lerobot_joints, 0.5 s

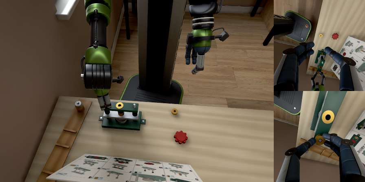R joints -21 26 46 -11 -110 -15, 505 -78 897, 1 0 -100, 81 59 1, 18, tips 0 -18 145, 12 17 146, -12 19 146. L joints -8 -26 129 -20 -68 -148, 360 220 1046, 0 0 -100, 93 38 0, 28, tips 0 23 145, 12 -22 146, -12 -22 147. Torso joints 842. Base. Camera 869 190 1542, -56 -20 -80, -31 95 -2
{"right_j1.pos": -21.1, "right_j2.pos": 26.2, "right_j3.pos": 45.6, "right_j4.pos": -10.6, "right_j5.pos": -110.0, "right_j6.pos": -15.0, "right_grip.pos": 15, "right_thumb_x.pos": 0.0, "right_thumb_y.pos": -17.6, "right_thumb_z.pos": 144.7, "right_index_x.pos": 11.5, "right_index_y.pos": 16.8, "right_index_z.pos": 145.7, "right_middle_x.pos": -11.5, "right_middle_y.pos": 18.8, "right_middle_z.pos": 146.5, "left_j1.pos": -7.9, "left_j2.pos": -25.6, "left_j3.pos": 128.6, "left_j4.pos": -20.5, "left_j5.pos": -68.1, "left_j6.pos": -148.4, "left_grip.pos": 22, "left_thumb_x.pos": 0.0, "left_thumb_y.pos": 23.1, "left_thumb_z.pos": 145.3, "left_index_x.pos": 11.5, "left_index_y.pos": -21.7, "left_index_z.pos": 146.2, "left_middle_x.pos": -11.5, "left_middle_y.pos": -21.8, "left_middle_z.pos": 146.7, "t1.pos": 841.7, "forward.pos": 0.0, "left.pos": 0.0, "turn_left.pos": 0.0}

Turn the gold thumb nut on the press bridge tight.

{"right_j1.pos": -12.0, "right_j2.pos": 21.3, "right_j3.pos": 53.4, "right_j4.pos": 29.0, "right_j5.pos": -102.1, "right_j6.pos": 47.5, "right_grip.pos": 3, "right_thumb_x.pos": 0.0, "right_thumb_y.pos": -6.2, "right_thumb_z.pos": 139.9, "right_index_x.pos": 11.5, "right_index_y.pos": 9.3, "right_index_z.pos": 143.1, "right_middle_x.pos": -11.5, "right_middle_y.pos": 8.0, "right_middle_z.pos": 142.7, "left_j1.pos": -8.1, "left_j2.pos": -25.7, "left_j3.pos": 128.7, "left_j4.pos": -20.6, "left_j5.pos": -68.2, "left_j6.pos": -148.3, "left_grip.pos": 22, "left_thumb_x.pos": 0.0, "left_thumb_y.pos": 23.1, "left_thumb_z.pos": 145.2, "left_index_x.pos": 11.5, "left_index_y.pos": -21.1, "left_index_z.pos": 146.1, "left_middle_x.pos": -11.5, "left_middle_y.pos": -21.7, "left_middle_z.pos": 146.7, "t1.pos": 841.7, "forward.pos": 0.2, "left.pos": 0.0, "turn_left.pos": 0.0}
